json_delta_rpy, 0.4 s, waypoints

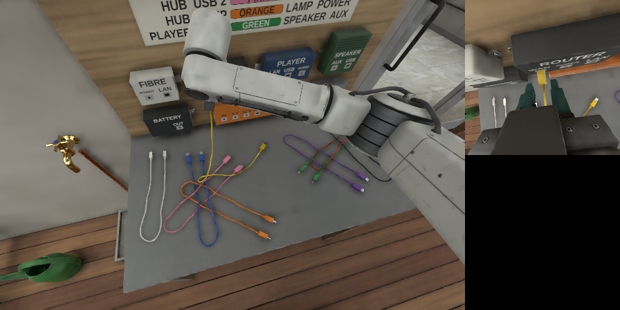R 983 136 251, 54 0 -84, 1 -100 0, 30. Base. Head -14 57. Camera 510 178 608, 53 -13 -84, -24 -97 0

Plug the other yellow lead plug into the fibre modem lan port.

{"arm": {"position": {"x": -87.3, "y": -12.7, "z": 10.5}, "rotation": {"roll": 0.1, "pitch": -0.1, "yaw": -7.4}, "grip": 0.35}}
